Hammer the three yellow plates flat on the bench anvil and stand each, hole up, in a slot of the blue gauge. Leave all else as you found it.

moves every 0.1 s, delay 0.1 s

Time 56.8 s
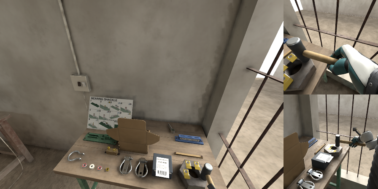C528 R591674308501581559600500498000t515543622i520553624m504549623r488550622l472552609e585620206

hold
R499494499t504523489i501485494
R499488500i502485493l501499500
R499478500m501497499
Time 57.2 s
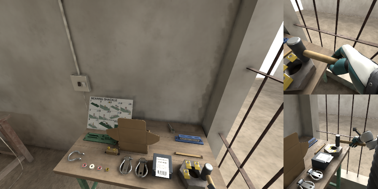C528 R591674308501581558600500499000t514543622i517553624m504549622r488550622l472552609e585620205

R498467503503501499500i502484493
R492451511510500497500i497484493
R487441518517500493500
R484444525524501490500
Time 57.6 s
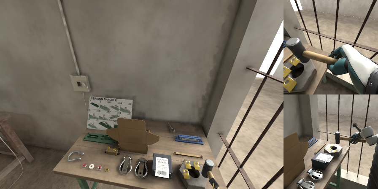C528 R590663309502581559600499498000t515542622i526553624m505548623r488550622l473551609e589618207

R483454528527501489500i495483492
R484465525525500491500
R488474519520500493500
R493484510513500496500t507524489i502483493
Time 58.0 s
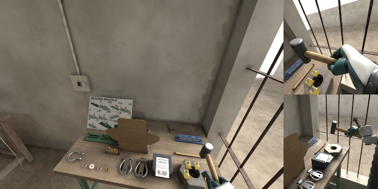C528 R585645320512561579599487495000t513542622i517554624m505549623r488550622l472551609e579625209

Ri503484493
R498495500i503483493
hold
hold
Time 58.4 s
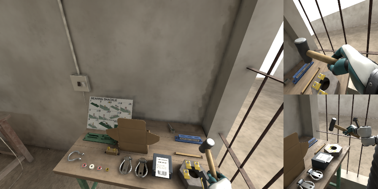C528 R584641323514554583599484494000t513542622i516554624m505549623r488550622l473551609e576627210

R501527511503501497500
R503562519499502496500
R501600506483502499500t505523490i503482492
R497599489475500502500t505525487i503484493
